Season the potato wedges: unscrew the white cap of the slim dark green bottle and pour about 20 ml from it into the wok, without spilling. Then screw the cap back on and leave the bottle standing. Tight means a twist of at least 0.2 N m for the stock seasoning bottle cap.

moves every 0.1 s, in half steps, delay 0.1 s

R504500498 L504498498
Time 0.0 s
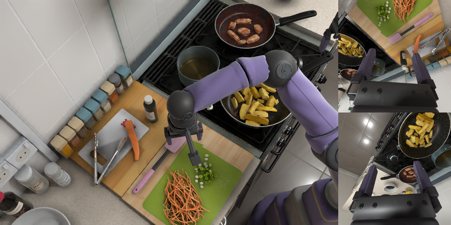C563 R599698397500600500401500486068e652661380 L492711336500600500401500486068e546658352

hold
L506500497496502500500
L510504494491506499500
L516506493486508496500
L521510491480510495500
L525512489473514494500
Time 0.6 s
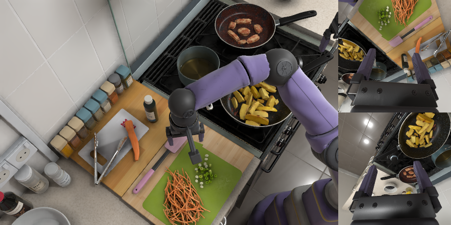C563 R599699397500600500401500486068e652661381 L494712335501600493401501489068e547659354

L528514484467518490500
L533516480461522487500
L537516475458524485500
L540514470451526481500
L539512465445526480500
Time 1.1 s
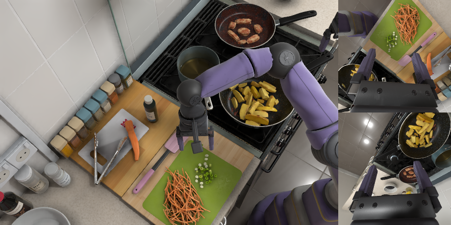C563 R599699397500600500401500486068e652661380 L501716331506592461401509506068e552667364

L532508456443526479500e524578542
L522500446442524480500e516588532
L508488435441520487500e507592520
R503498495 L487474427441516494500e497594505
L466456423440516504500e484596491
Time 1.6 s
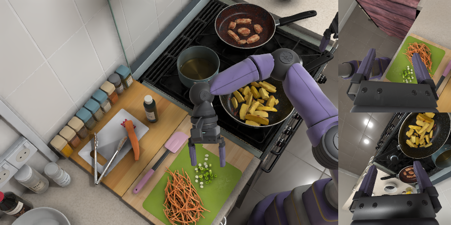C563 R599699397500600500401500486068e652661380 L507717318505556417407533517068e558688374

L453434422437516512500e473598475
L444406429433520517500e466600459
L439382446427524518500e462592446
L440366472424528516500e462584434
L446354506417530512500e463578423
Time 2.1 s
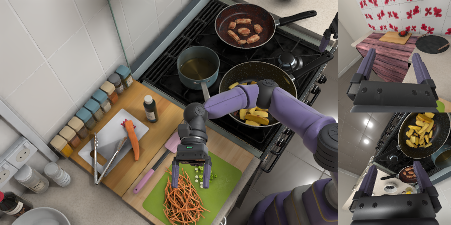C563 R599698397500600500401500486068e652661380 L493697299487497401406532511068e550713366

L452352544410532508500e467568414
L455362585406532503500e469556406
L459380622402530498500e469542401
L465410656396530495500e470528400
L474448681394528492500e474514402
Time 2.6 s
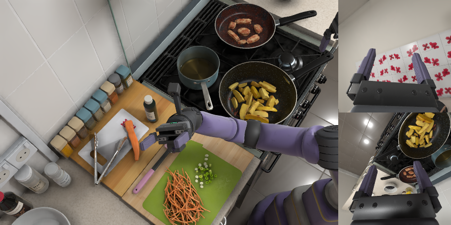C563 R599698397500600500401500486068e652661380 L479660316465426443407536509068e540729343

L483492698393526489500e474500404
L492540710385518487500e474486409
L503598719366502492500e476474417
L518666721336478512500e477464429
L527716689313454547500
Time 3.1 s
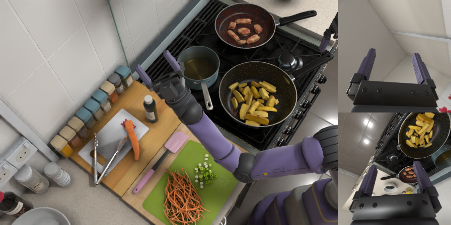C563 R599698397500600500401500486068e652661381 L475664371455421542411540479068e534729319

L525720621319448580500
L515692555337456598500e484468479
L503654511355468603500e486474488
L496620484369478602500e487476495
L492590470382482600500e488478497
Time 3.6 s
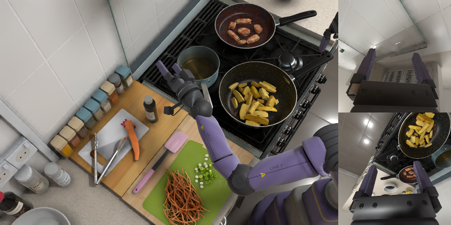C563 R599698397500600500401500486068e652661380 L479717400446502584452417472068e530722310

L489564463393486593500e490482501
R504500498 L490540462404490586500e492484502
L492524463414492580500e494486503
L495512465424492572500e495490504
L499500469435492564500e495492504
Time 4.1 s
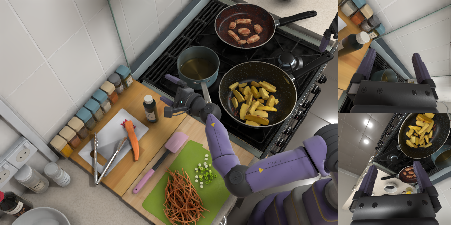C563 R599698397500600500401500486068e652661380 L476735391424517562533427560068e529718308

L503494474445494556500e495494504
L505492480455494546500e498496503
L506490482465496537500e498498503
L505492487472496528500
L506494490482496519500
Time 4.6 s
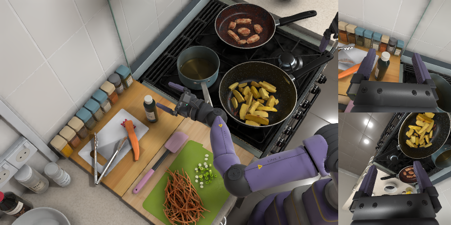C563 R599699397500600500401500486068e652661380 L475734386415504552551487585068e528716308

L504494493491498511500
hold
hold
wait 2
L506496494
L507494492
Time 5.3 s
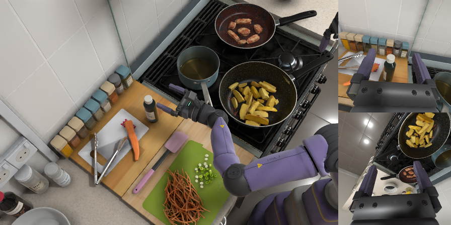C563 R599698397500600500401500486068e652661380 L476734385413500550550500587068e527716308

hold
hold
hold
R504504498 L505500496
R504514498e494532510 L505512496e504524500
R504530498e493558517 L502528497e506546501
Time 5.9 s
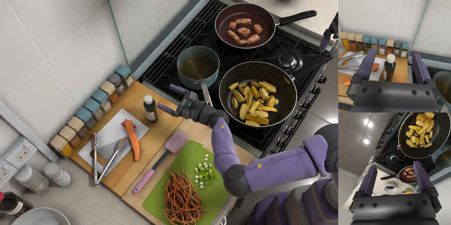C563 R599699397500600500401500486068e652661381 L476733384413500550550500587068e527716307

R504544498e493566517 L502542497e506556501
R504550498e494564515 L504546498e507556504
R504544498e494558510 L504542498e505550503
R504538498e492552507 L504538498e502546504
R504540498e492552507 L503538495e503548502
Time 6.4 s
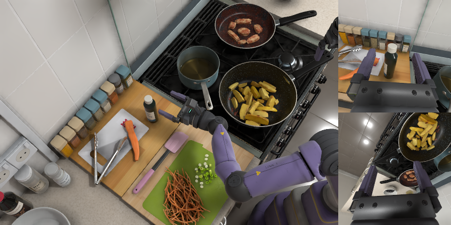C563 R599710397500600500401500486068e652677385 L476745384413500550550500587068e529729307

R502538497e492550507 L503534495e503546502
R503534495e493548505 L504532498e502542504
R505536496e492550507 L504534498e502546504
R504532498e491548504 L504530498e502546501
R504518498e489538503 L502516497e502536501
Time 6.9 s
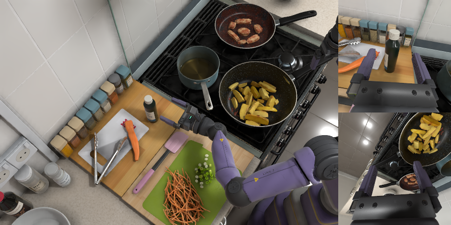C563 R599721397500600500401500486068e652691387 L476756384413500550550500587068e530742307

Re490520501 L502502497e502518501
hold
hold
hold
hold
L492510502
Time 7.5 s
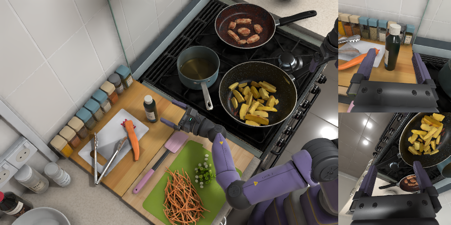C563 R599723397500600500401500486068e651695387 L476758384413500550550500587068e531746306

L482524508
L469536514
L457542519499500502500
L450536527
L449524528
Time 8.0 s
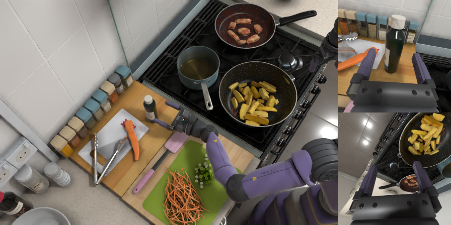C563 R599723397500600500401500486068e651695387 L469765388413499550550500587068e532750314

L454510524
L463502520
L477500512
L490500506
L497498501
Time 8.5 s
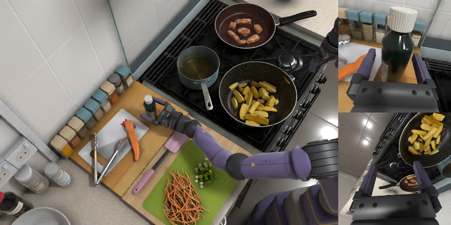C563 R599723397500600500401500486068e651695387 L456769395413499550550501587068e533752330

hold
hold
L506496497500500500460
L506496497500500500460
L506496497500500500460
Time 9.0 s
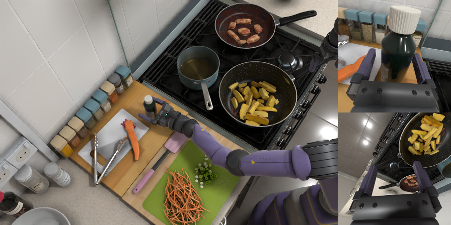C563 R599723397500600500401500486068e651695387 L455770396413500550550501587067e533752332

L506494497500500500460
L505494496500500500490
L505494496500500500490
L507494495500500500490
hold
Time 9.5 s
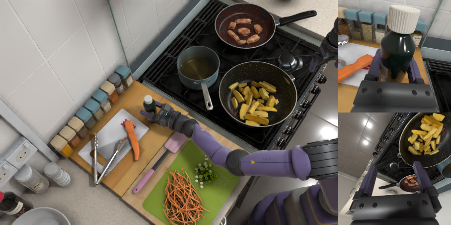C563 R599723397500600500401500486068e651695387 L455770396413500550550501587042e533752332

L505494496
hold
hold
hold
hold
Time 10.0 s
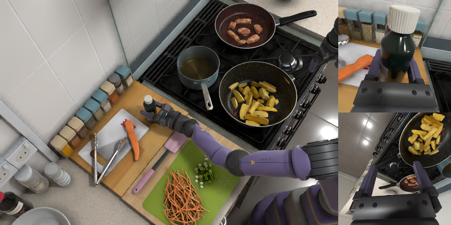C563 R599723397500600500401500486068e651695387 L455770396413500550550501587042e533752332

hold
hold
L507492495
hold
hold
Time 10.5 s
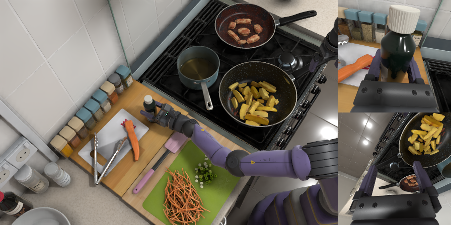C563 R599723397500600500401500486068e651695387 L455769396413500550550501587042e533752332

L506494497
hold
R504500498500504500493 L506490497
R501498498501520503500e497488494 L508472493
R499494497502538504486e501472487 L509448492502500501500
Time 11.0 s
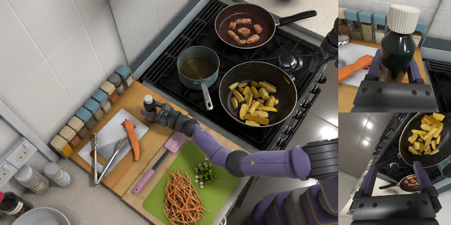C563 R599723397500600500401500487068e651695387 L455769396413500550550501587042e533752331

R498490499501562505500e501464482 L515418490
R496490502500582507494e497472485 L524400491502504501500
R497490505502590508500 L546406501500514500500
R495490504502590508500 L568422514499524502500e479444456
R496490502498590511500 L585442524499532502500e489460463
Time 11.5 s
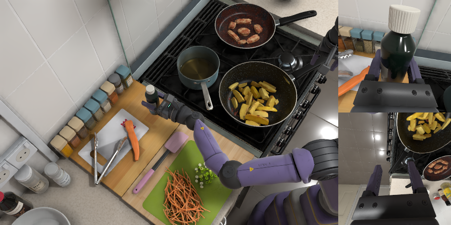C563 R597722398496600503412495548048e653688383 L461749395416500554554500584042e526741319

R496490502498588511500 L593458526500536500500
R495490504496588511500 L593470526502538501500
R494490503496590511500 L592478525502538501500
R494490503495590513500 L592484525502538501500
R494492503495588513500 L592486525502538501500
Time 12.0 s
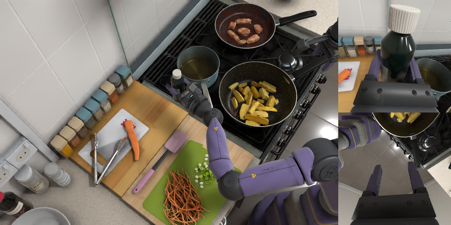C563 R595719400490599506480492598048e653684381 L485740403438500578578501562042e525735310

R493492505494588515500 L594488525501538503500
R493492505493588517500e495486488 L594490525500538504500
R493494505490588517500e495486488 L594490522500538504500
R493494505490588517500 L595490520500538507500
R493496505489588519500 L594492517502538508500
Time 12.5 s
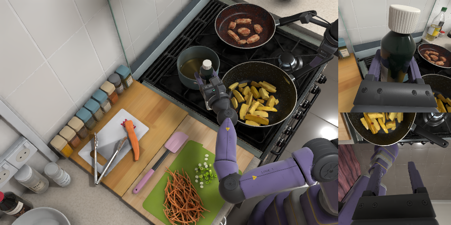C563 R592717402482598510560502580048e653680378 L511737410469499595595503531042e525735308

R493496505488588521500 L594494517501536510500
R492496507485588522500 L595496516502536513500
R492498507484586521500 L594496513502536513500
R491498504483586522500 L593496510503536515500
R491498504482586524500 L590498508503534518500
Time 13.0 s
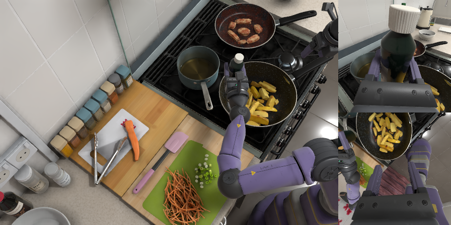C563 R589716405475596516597524507048e653678376 L536737415502497600599512498042e525735312

R493498505481584526500 L591500506503532518500
R492498507479582525500 L589500505503532518500
R492498507479580525500 L589500505504534521500
R493498505479574525500e489490487 L589502505504534521500
R496498502485556519500 L585502505505532519500
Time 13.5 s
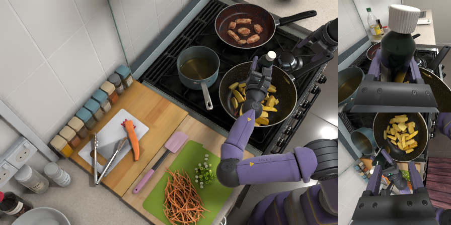C563 R585716407467592521563538432048e652675373 L561738417533497594591529469042e524736320

R500498500489534512500 L579502504503530518500
R501498498494516506500 L561500503501522514500
L539498500501514510500
L520498498
hold
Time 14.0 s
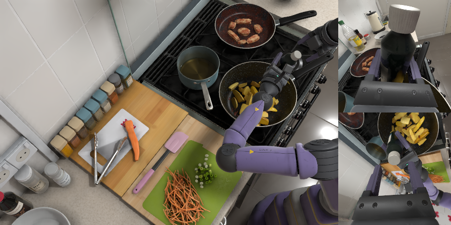C563 R584716408464591523536536414048e651673371 L579739419553501585577542451042e525734330

hold
hold
hold
hold
R506500497 L501500498
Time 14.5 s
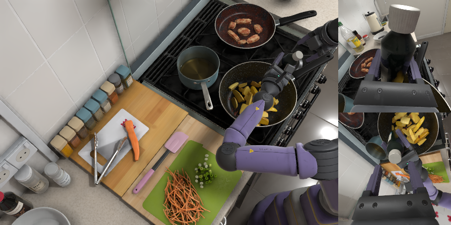C563 R584716408464591523536536414048e651673371 L579739419554501584576542451042e525734331

R507498495 L500502500
hold
R505498496
hold
hold
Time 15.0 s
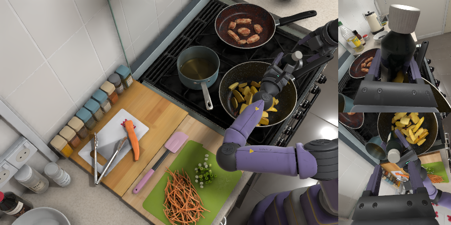C563 R585716408464591523536536414048e652673371 L579739419554501584576542451042e525735331

R500506500499506502495
R497516501495512504500
R494526503493516505500
R492530507491520504500
R492530507491522504500
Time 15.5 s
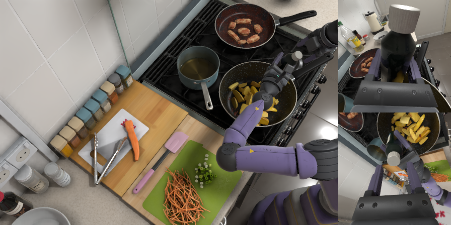C563 R583719409464590523529534410043e651674371 L579739419554501584576542451042e525735331

R494524503493518505500
R497516501495512504500
R500510500498508503500
R503504499499504502500
hold
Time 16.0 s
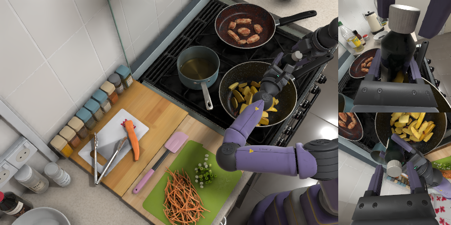C563 R581725410464591522514529405043e648676373 L579739419554501584576542451042e525735331

hold
R502498497500500500460
R502498497500500500460
R505500496500500500460
R505500496
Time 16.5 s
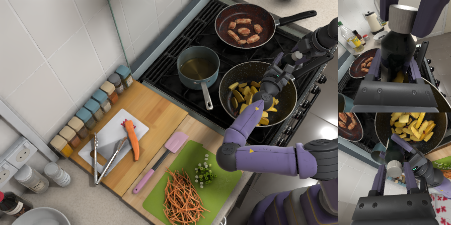C563 R581725411464591522514529405026e647676373 L579739419554501584576542451042e525735331

R504500498503496499500
R504498498510476494500
R505500496519450488500 L502498497500502500500
R505500496529426482500
R505498496535410479500
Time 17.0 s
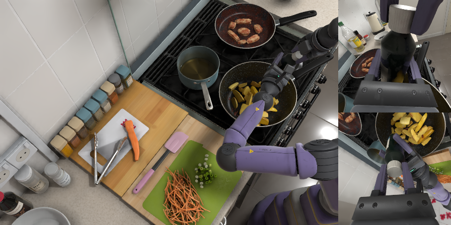C563 R581725411464591522532534412026e648677374 L579739419553500584576543452042e525736331

R504498498538404478500
R504498498538406478500
R505498496538406478500 L503498499
R505498496538404478500
R505500496538404478500
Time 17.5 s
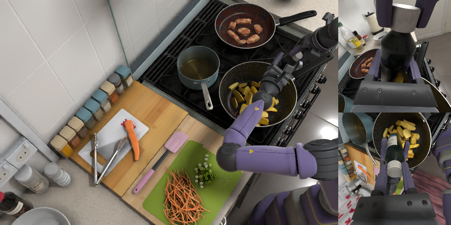C563 R581725411464591523590540484026e650681378 L579739419555500584576543451042e525736331

R505500496536406477500
R505498496536406477500
R505498496538406478500
R505498496538404478500
R505498496536404477500
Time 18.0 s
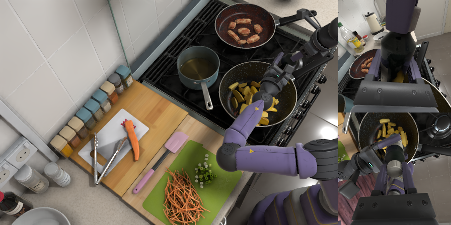C563 R581725411464590523568509572026e652685381 L579739419555500584576543451042e525736331

R505498496536406477500e494510506
R505498496538406478500
R505498496538406478500
R505498496536406477500
R504498498536404477500
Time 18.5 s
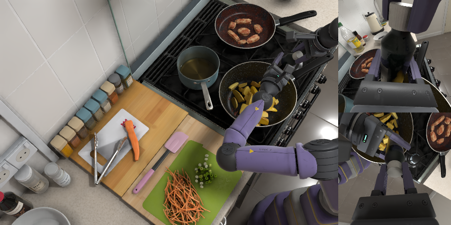C563 R581725410464590523484470594026e652687383 L579739419554500584576543451042e525735331

R505498496538404478500
R505498496538406478500
R505496496538406478500
R505498496539406476500
R505498496539404476500
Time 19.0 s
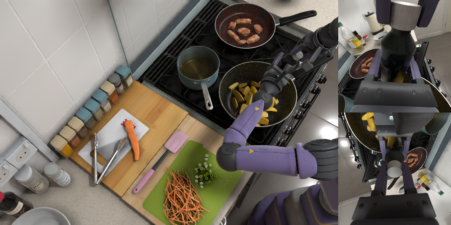C563 R581725410464590523414458529026e652691385 L579739419554500584576543451042e525735331

R505498496536404477500
R504498498536408477500
R504498498533418480500
R505498496528432484500e494500499
R505496496517462491500
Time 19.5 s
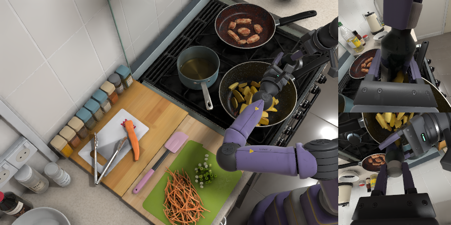C563 R581725410464591522421483441026e652693386 L579739419554500584576543451042e525735331

R506492494504488498500
R505494496500498500500
hold
R504498498
hold
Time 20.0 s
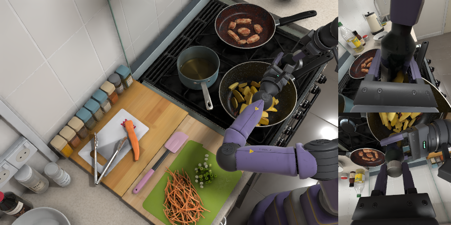C563 R582724410464591522432491427026e652692386 L579739419554500584576542451042e525735331

R505496496
R508488493
R512480491 L500500496
R511480493 L491506499502500508500
R508486493 L480514502505500515500
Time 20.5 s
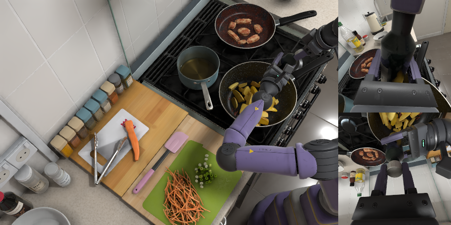C563 R583722410464591522432491427026e653691385 L579739419554500584576543451042e525736330

R502494492502500501500 L467520504506502522500
R497502489503500502500 L459522504507502527500
R493506484506500501500 L457520503510502531500
R490508481508500502500 L459518504510502531500
R490510478509500505500 L459516504510502531500
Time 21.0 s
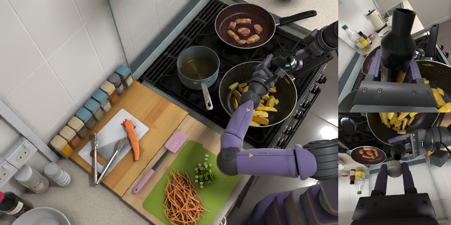C563 R582721408463590525432493427026e653690385 L569745421555506583564561453042e525738328

R490510478509500505500 L460516502510502531500
R490508478507500504500 L459516504510502531500
R489508480508500502500 L459516504510502531500
R489510480510500503500 L459516504510502531500
R490510478509498505500 L460516502510502531500
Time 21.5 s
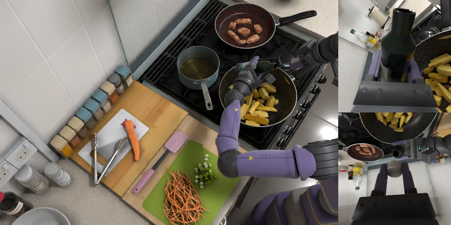C563 R578724402461586532432496427026e652689384 L557750423554514583541581459042e526740327

R490508478507498504500 L464512502509502528500
R490508481507500504500 L469510501507502525500
R495506485505500503500 L479506500506500517500
R499502490503500502500 L488502500503500511500
R501500494 L497500498
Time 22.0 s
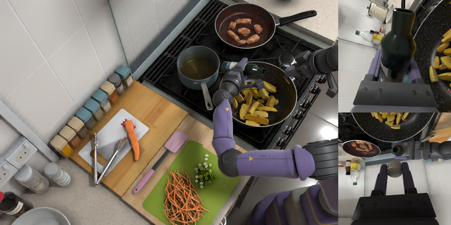C563 R574726398458582538433499426026e651688383 L547754424552520583520592465042e527741328

hold
hold
hold
hold
hold
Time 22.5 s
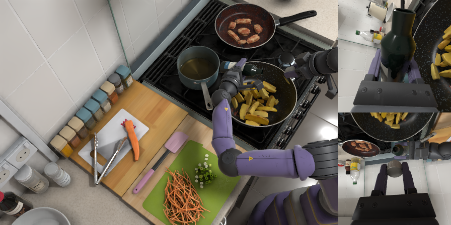C563 R574726397457582538433500426026e650688383 L546754425551521583518592465042e527741329

L503496495
L503496495502500501500
hold
hold
L504502498506502510500
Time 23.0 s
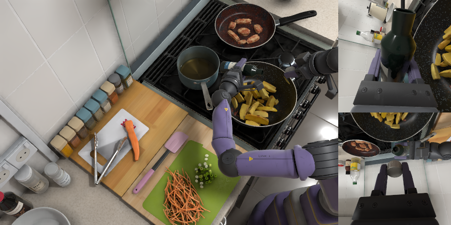C563 R574726397457582538433500426026e650688383 L546754424551521583518592466042e527741328

L504508498510504519500
L502510497513504521500
L502510497513506521500
L505510496511506520500
L505508496511504520500e504506505
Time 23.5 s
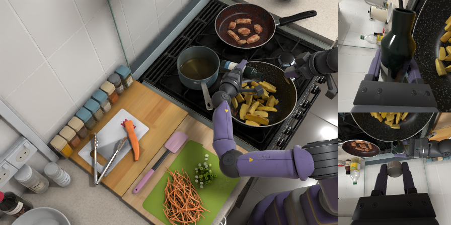C563 R574726397457582538433500426026e650688383 L546757425551521583502597474042e528744329

L502504497509504517500e503504506
L502500497506502510500
hold
L502498497502500501500
hold
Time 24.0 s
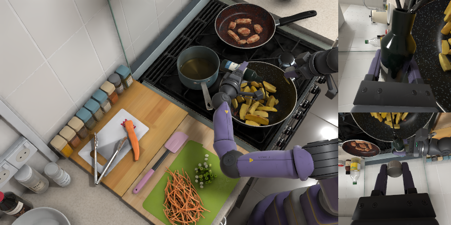C563 R574726397457582538433500426026e650688383 L546758424551521583490598481042e528745328

hold
L504496498
hold
hold
hold
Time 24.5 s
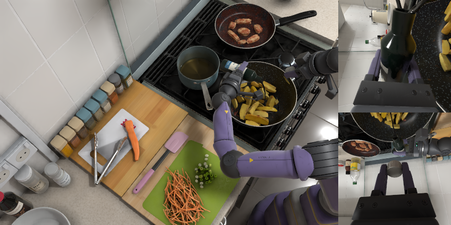C563 R574726397457582538433500426026e650688383 L546758425551521583490598481042e528745329

hold
hold
hold
hold
hold
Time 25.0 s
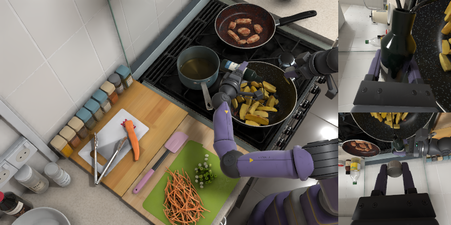C563 R574726397457582538433500426026e650688383 L546758425551521583490598481042e528745329

hold
hold
hold
hold
L502496497500500500500
